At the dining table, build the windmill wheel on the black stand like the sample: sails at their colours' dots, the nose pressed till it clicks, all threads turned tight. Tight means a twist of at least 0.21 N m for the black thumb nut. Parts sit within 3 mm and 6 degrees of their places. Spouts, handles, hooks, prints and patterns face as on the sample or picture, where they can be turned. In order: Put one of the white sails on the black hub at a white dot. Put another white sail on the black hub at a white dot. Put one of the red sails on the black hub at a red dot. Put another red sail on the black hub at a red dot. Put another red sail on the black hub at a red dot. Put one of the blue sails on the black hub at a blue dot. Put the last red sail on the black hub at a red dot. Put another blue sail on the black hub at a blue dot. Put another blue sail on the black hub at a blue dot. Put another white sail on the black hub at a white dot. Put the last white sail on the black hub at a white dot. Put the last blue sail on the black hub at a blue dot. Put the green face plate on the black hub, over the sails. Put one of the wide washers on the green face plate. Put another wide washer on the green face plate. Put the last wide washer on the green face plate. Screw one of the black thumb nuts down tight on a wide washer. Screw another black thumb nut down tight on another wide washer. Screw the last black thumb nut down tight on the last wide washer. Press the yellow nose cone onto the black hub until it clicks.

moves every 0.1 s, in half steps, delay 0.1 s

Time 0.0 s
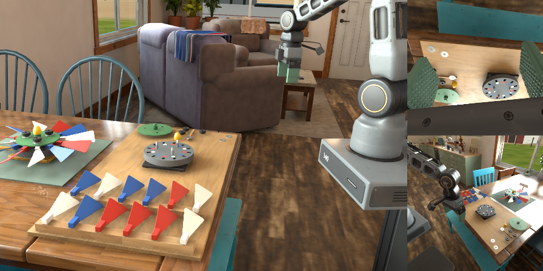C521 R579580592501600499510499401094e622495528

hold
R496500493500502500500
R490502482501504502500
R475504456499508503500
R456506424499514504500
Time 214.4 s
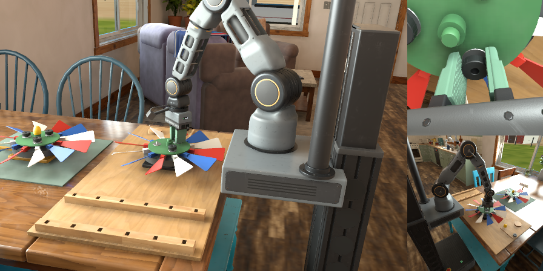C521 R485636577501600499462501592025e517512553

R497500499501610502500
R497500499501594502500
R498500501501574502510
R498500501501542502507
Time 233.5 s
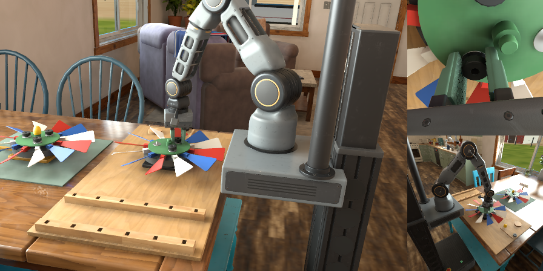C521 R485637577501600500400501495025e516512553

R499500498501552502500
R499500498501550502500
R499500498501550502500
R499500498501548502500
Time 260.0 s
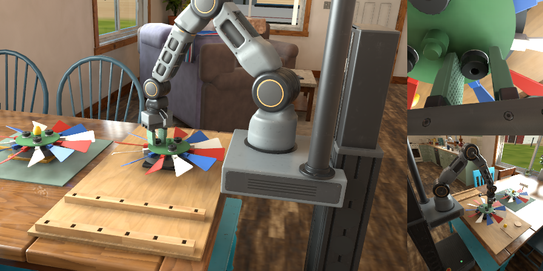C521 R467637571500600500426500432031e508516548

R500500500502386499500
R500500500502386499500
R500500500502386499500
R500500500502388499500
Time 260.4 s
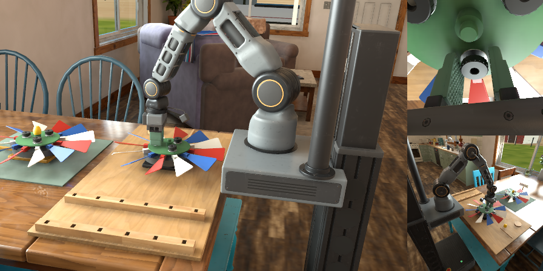C521 R467637571500600500502500400031e508516548

R500498500502386499500
R500498500499384498500
R500500500499386498500
R500502500500386500500
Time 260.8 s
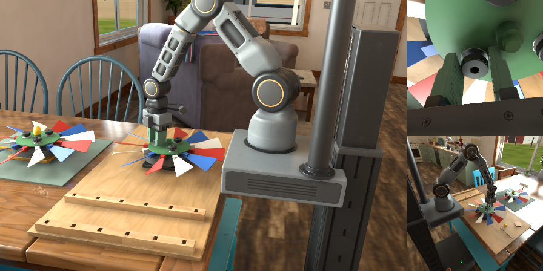C521 R467636571500600500576500435031e508515548

R500500500503386501500
R500500500502386499500
R500500500502388499500
R500500500500404500500
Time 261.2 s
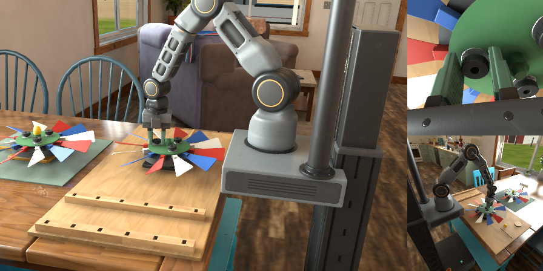C521 R467636571500600500599500513031e508516548

R500498500500426500468
R500500500500458500500
R500500500500486500500
hold
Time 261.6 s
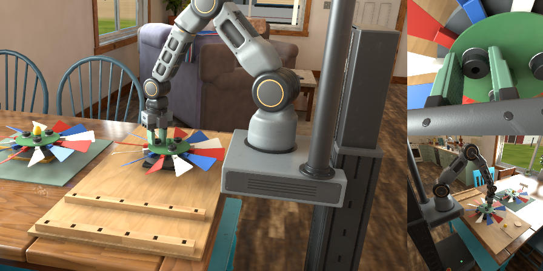C521 R467636571500600500584500555031e508516548

hold
hold
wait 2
R498500501500528500500
R498500501500558500500
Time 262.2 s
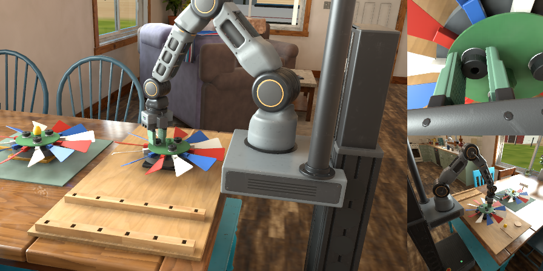C521 R467636571500600500585500553026e508516548

R498500501500584500500
R498500501498604501500
R500500500498612501500
R500500500498614501500
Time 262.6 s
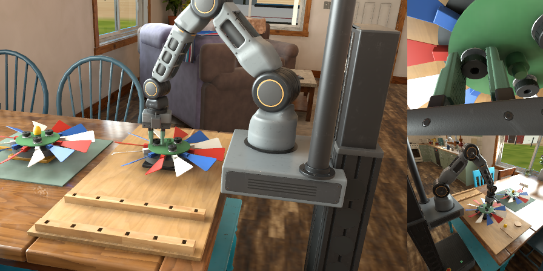C521 R467637571500600500599500490026e508516548

R500500500500612500500
R500500500501614502500
R500500500501614502500
R500500500499612503500
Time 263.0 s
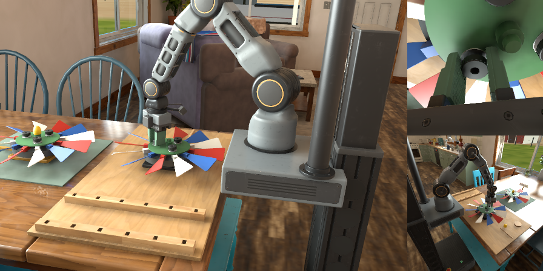C521 R467637571500600500559500419026e508516548

R500500500499612503500
R500500500498614501500
R500500500498612501500
R500500500498612501500
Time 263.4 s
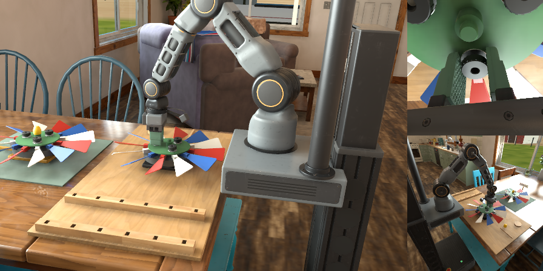C521 R467637571500600501480500402026e508516548

R500500500498614501500
R500500500498614501500
R499500498498612501500
R499500498499612503500
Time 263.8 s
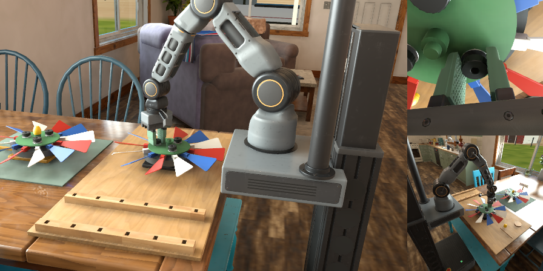C521 R467637571501600501414501449026e508516548

R499500498499612503500
R499500498499614503500
R499500498499614503500
R499500498499612504500
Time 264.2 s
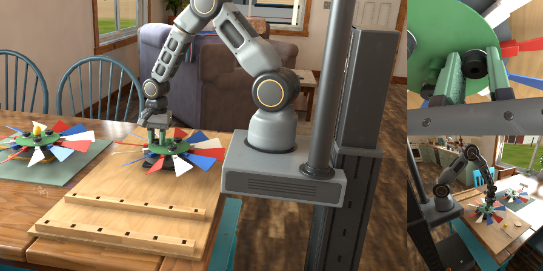C521 R467637571501600500404501529026e508516549

R499500498499614504500
R499500498501614502500
R499500498501614502500
R497500499501610502500
